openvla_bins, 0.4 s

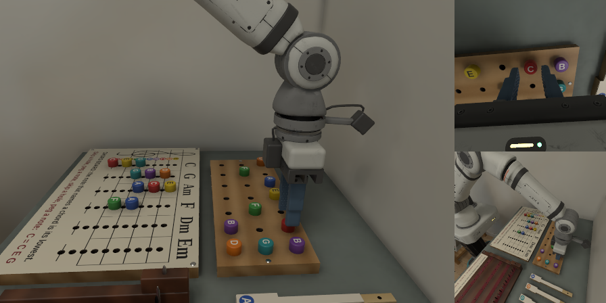R 95 90 512, -3 93 37, 7 37 -93, 34. Camera 305, 2 -93 -37

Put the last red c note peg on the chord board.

129 131 129 128 128 128 78
